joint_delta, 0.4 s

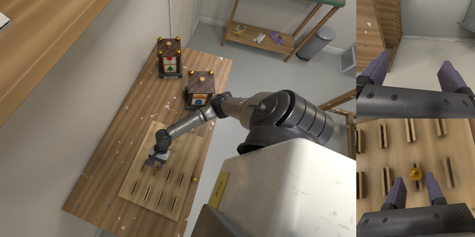R joints 14 32 -61 99 68 -49 120, 308 -36 62, -10 71 -70, 99 14 0, 40. L joints 75 101 -101 123 78 -66 23, 279 518 287, 0 0 -100, 0 100 0, 94. Torso joints 614. Base. Head -62 68. Camera 186 -50 857, 17 -32 -93, -89 -46 0

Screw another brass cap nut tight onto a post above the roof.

R497473493473476506509500 L500500500500500500499500 B500500500
